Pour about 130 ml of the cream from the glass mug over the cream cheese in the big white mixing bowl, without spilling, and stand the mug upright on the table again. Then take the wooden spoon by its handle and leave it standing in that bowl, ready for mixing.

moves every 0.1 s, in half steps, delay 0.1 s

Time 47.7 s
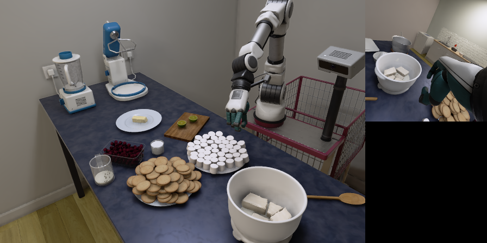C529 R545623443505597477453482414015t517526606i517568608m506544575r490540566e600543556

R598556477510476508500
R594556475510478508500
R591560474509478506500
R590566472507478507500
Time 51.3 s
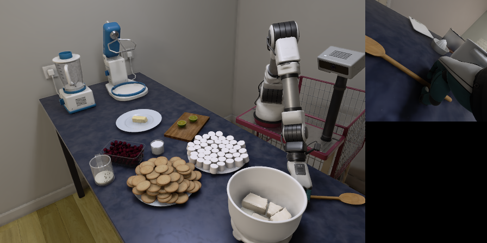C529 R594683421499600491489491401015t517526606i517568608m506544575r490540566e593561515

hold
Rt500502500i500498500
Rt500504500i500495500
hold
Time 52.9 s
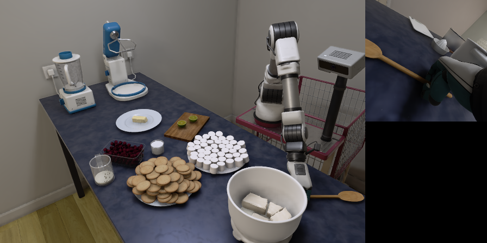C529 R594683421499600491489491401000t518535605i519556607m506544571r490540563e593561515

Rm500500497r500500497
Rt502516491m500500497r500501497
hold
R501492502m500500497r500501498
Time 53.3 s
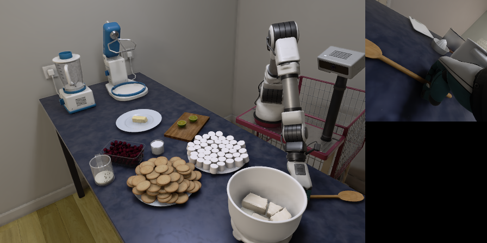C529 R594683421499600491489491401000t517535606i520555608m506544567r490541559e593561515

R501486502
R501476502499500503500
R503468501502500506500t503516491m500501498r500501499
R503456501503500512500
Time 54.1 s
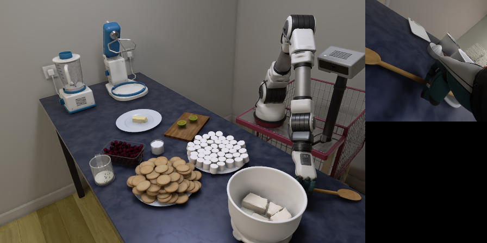C529 R593671421488599493490492401000t517535605i520555608m506545563r490543556e612556520

R501468502
R501482502
hold
hold
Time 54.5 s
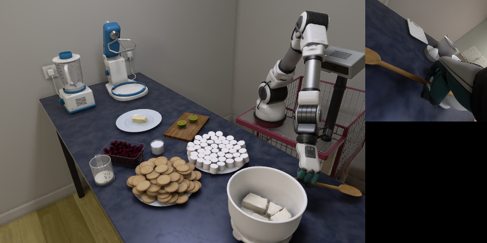C529 R593664421482598494490492401000t517535605i520555608m506545563r490543556e623555523

hold
R501488502
R501476502
R501458502
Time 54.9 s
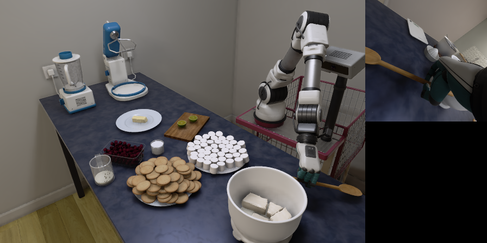C529 R593663421482598494490492401000t517535605i520555608m506545563r490543556e623555524

R498440501499500503500
R494418499501500504500e550494527
R487402499503502508500e554498526
R477394494502504511500e545500520
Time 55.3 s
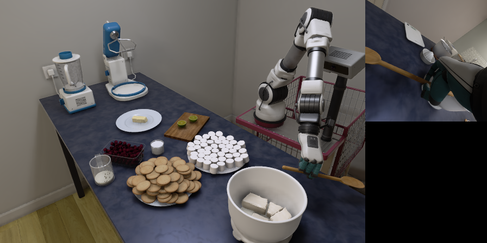C529 R592652421480598494490492401000t517535605i520555608m506545563r490543556e630553529

R464396493502506513500
R453404491503504515500
R443406488504504517500
R432410486504506517500
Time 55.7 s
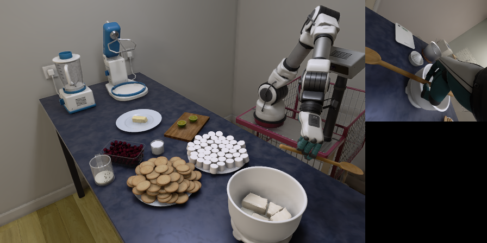C529 R585630419472596496488493401000t517535605i520555608m506545563r490543556e637553532

R428418486503506515500
R419430485503506515500
R413436482503504515500e481518457
R410450482503504515500e475522452
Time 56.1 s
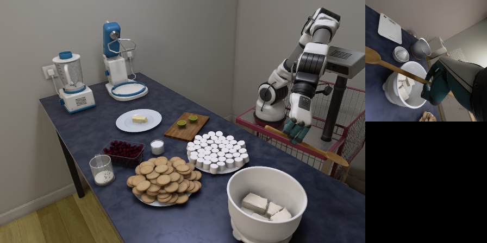C529 R568613415461592500485494401000t517535605i520555608m506545563r490543556e635555527

R404460481502504518500
R397476481502506518500
R399492479503506515500t504516491r500501499
R399512479503504515500
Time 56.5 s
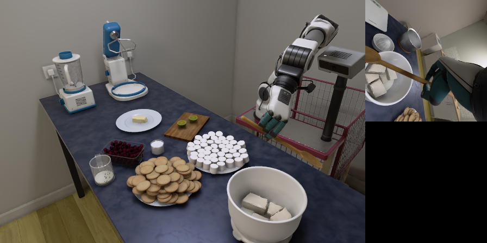C529 R547605411451587504482494402000t517535605i520555608m506545563r490543556e628560516

R402530480501504516500
R412548480501504516500
R422562481502504513500
R440578483502504513500
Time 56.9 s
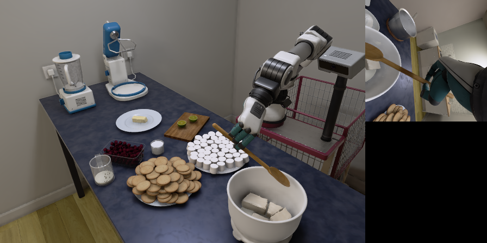C529 R526611406442581508479495402000t519535606i520555608m506545563r490543555e619568505

R463586489501502509500e498544458
R487582492500502507500e506536467
R501566497e509524477
R509546499e508516487
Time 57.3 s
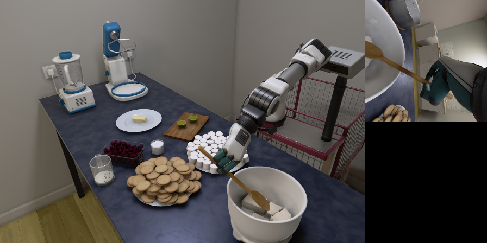C529 R516629403436576510477494403000t519535606i520555608m506545563r490543555e617577496

R507532500
R506520501
R504514502
R504506502
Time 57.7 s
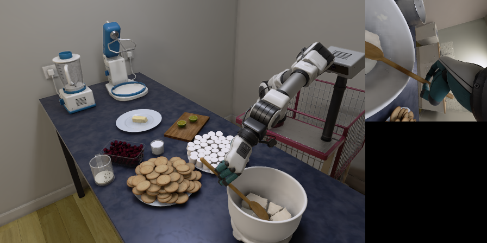C529 R518637402436576510477494403000t519535606i520555608m506545563r490543555e618579494

hold
hold
R501496502
Rt502513493i502488493
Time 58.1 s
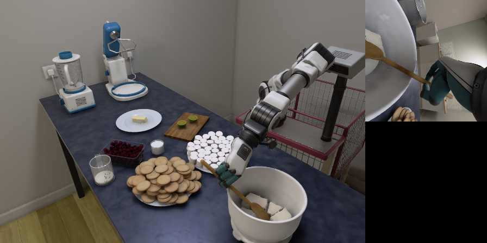C529 R518638402436576510477494403000t519535606i520555608m506545563r490543555e618579494

R501498502t501504498i501496498
R501500502t500499500i500501500
Rt500496502i500503500
Rt500495501i500504499
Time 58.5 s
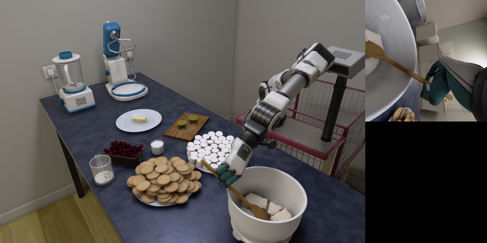C529 R518639402436576510477494403002t519534606i519557608m506545563r490543555e618580493

R504494502t498484500i499518499m500499505r500498504
R508490502t497485500i498520500m500498507r500497506
R519480499t498490501i498514500m500499507r500498507
R527468496t499496500i498505500m500500506r500499506
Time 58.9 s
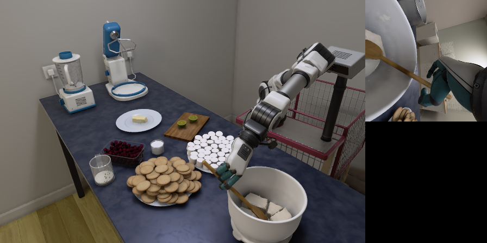C529 R518638402436576510477494403023t517520607i518573608m506543567r490541559e619579494

R535452495
R538438496r500500502
R540424495m500500501r500500501
R534420496m500500501r500500501
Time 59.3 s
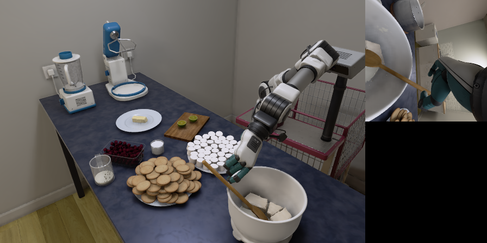C529 R525629401436576510477494403030t516516607i516578608m506543573r490540565e623577496

R527428496
R519438499
R513458501
R508472502e504502499
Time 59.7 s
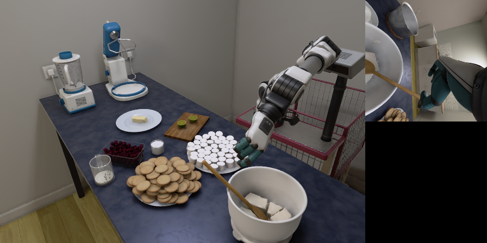C529 R531615400436576510477494403030t516516607i516578608m506543574r490540566e625575499

R503486501
hold
hold
R502498503
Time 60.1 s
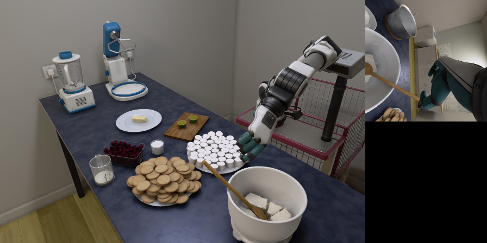C529 R532612400436576510477494403030t516516607i516578608m506543574r490540566e626575499

hold
hold
hold
hold
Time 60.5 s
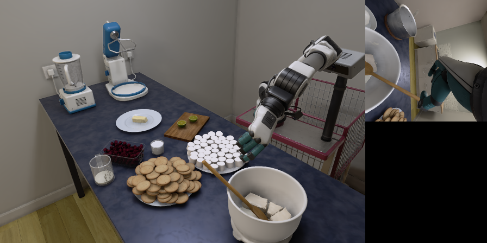C529 R532612400436576510477494403030t516516607i516578608m506543574r490540566e626575499

hold
hold
hold
hold
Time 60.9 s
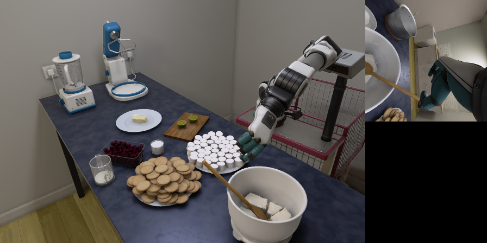C529 R532612400436576510477494403030t516516607i516578608m506543574r490540566e626575499

hold
hold
hold
hold
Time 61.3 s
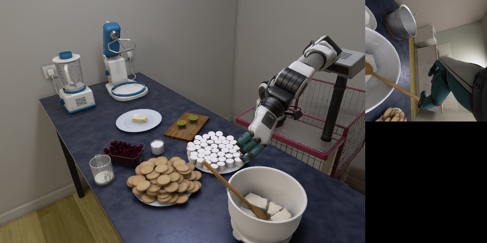C529 R532612400436576510477494403030t516516607i516578608m506543574r490540566e626575499

hold
hold
hold
hold
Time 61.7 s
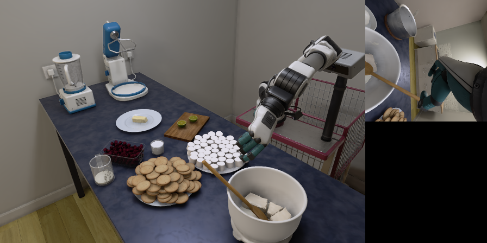C529 R532612400436576510477494403030t516516607i516578608m506543574r490540566e626575499

hold
hold
hold
hold
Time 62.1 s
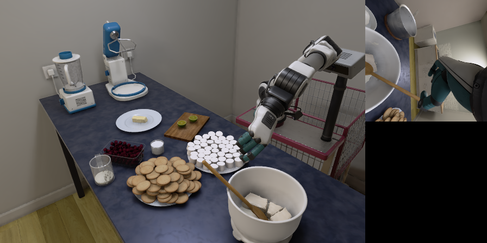C529 R532612400436576510477494403030t516516607i516578608m506543574r490540566e626575499

hold
hold
hold
hold
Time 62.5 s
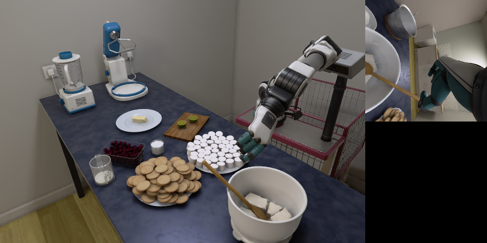C529 R532612400436576510477494403030t516516607i516578608m506543574r490540566e626575499

hold
hold
hold
hold
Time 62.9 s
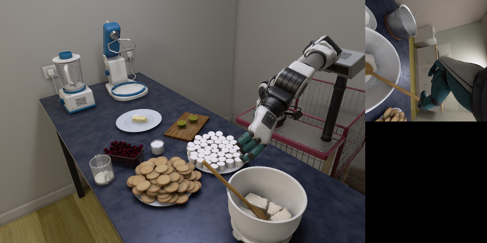C529 R532612400436576510477494403030t516516607i516578608m506543574r490540566e626575499

hold
hold
hold
hold
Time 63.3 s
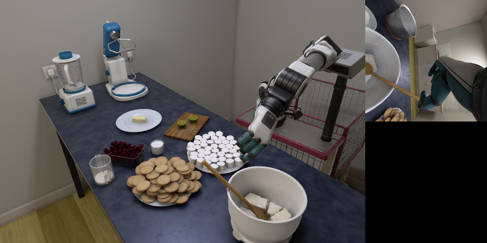C529 R532612400436576510477494403030t516516607i516578608m506543574r490540566e626575499

hold
hold
hold
hold
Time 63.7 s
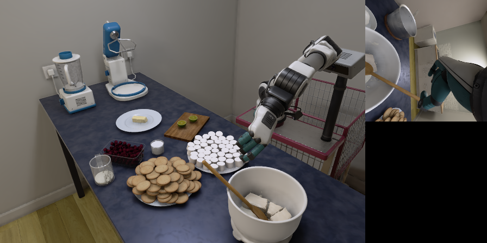C529 R532612400436576510477494403030t516516607i516578608m506543574r490540566e626575499

hold
hold
hold
hold
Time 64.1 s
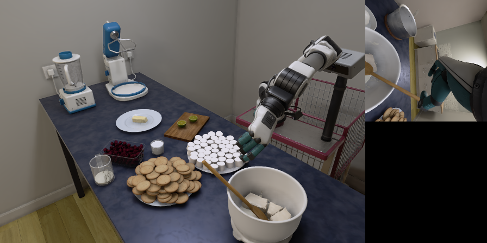C529 R532612400436576510477494403030t516516607i516578608m506543574r490540566e626575499

hold
hold
hold
hold
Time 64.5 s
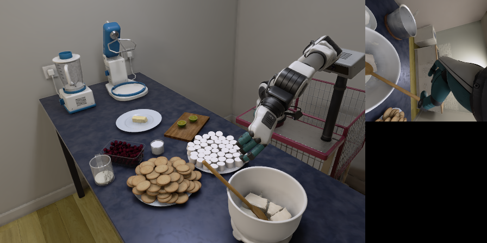C529 R532612400436576510477494403030t516516607i516578608m506543574r490540566e626575499

hold
hold
hold
hold
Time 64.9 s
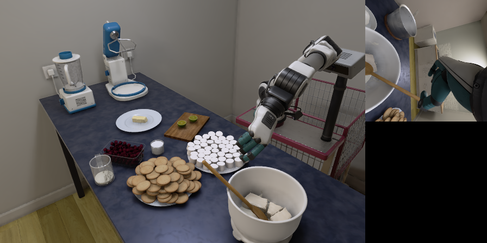C529 R532612400436576510477494403030t516516607i516578608m506543574r490540566e626575499

hold
hold
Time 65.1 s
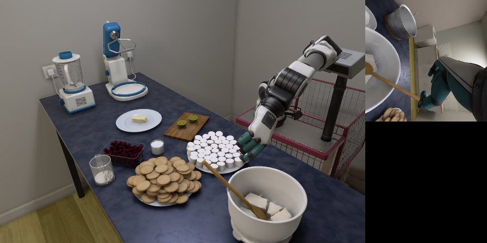C529 R532612400436576510477494403030t516516607i516578608m506543574r490540566e626575499

hold
hold
hold
hold
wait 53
done
